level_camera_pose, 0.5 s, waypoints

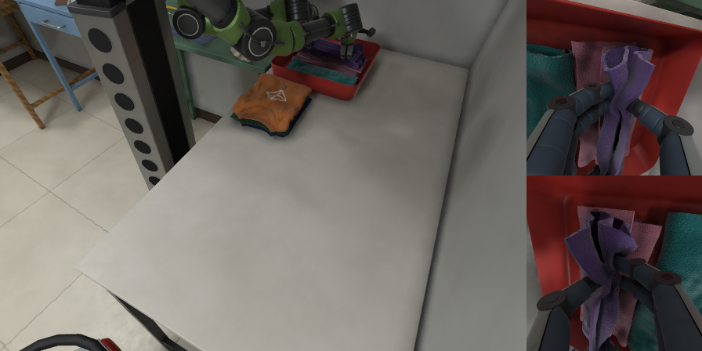R 312 574 1096, 19 91 36, -23 40 -89, 4, tips 0 -14 145, 12 7 147, -12 8 145. L 180 574 1171, 19 91 37, 42 -41 81, 3, tips 0 15 145, 12 -5 145, -12 -7 147. Base. Camera 659, 0 76 65, 100 0 0
R578643524519591536477540411004t500500500i500500500m500500500 L545643543519591537542459581003t500500500i500500500m500500500 B500500500

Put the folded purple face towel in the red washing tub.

R575649518523587543478547415000t500514494i500488495m500492497 L542649537522588543541452577000t500488495i500507497m500511495
